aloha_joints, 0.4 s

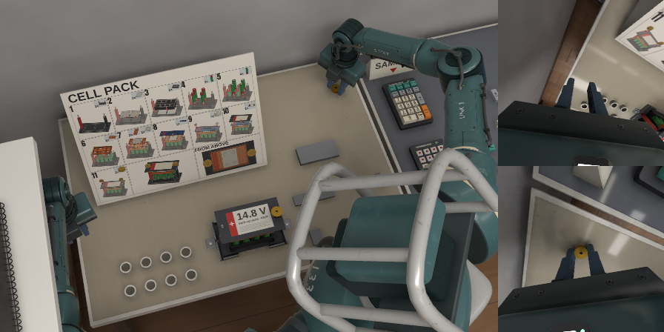R joints 76 56 -105 62 -84 63 87, 499 -468 816, -1 1 -100, -99 -14 1, 24. L joints 77 38 -84 68 81 -85 -162, 568 274 917, -1 0 -100, -20 -98 0, 26. Torso joints 434. Base. Camera 11 309 2144, 32 -31 -90, -67 -74 2
[1.351, 0.666, -1.463, 1.191, 1.421, -1.486, -2.825, 0.24, 1.332, 0.978, -1.838, 1.084, -1.461, 1.106, 1.523, 0.22, 0.434, 0.000, 0.000, 0.000]

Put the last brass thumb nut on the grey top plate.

[1.351, 0.666, -1.463, 1.192, 1.421, -1.486, -2.825, 0.24, 1.361, 1.000, -1.836, 1.130, -1.476, 1.131, 1.540, 0.16, 0.434, 0.000, 0.000, 0.000]
